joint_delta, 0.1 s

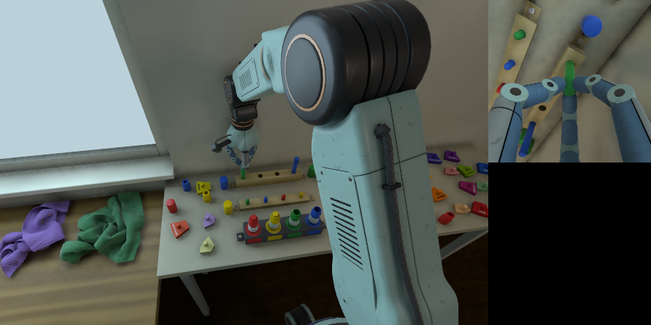R joints 7 23 97 1 51 12, 486 -60 113, -1 0 -100, 94 -33 -1, 10, tips 0 -13 146, 11 6 147, -11 6 146. Torso joints 234. Base. Camera 45 173 661, 59 -32 -74, -47 -88 0

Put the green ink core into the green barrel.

R503468496500535497490t500508496i489494494m511494494 B500500500
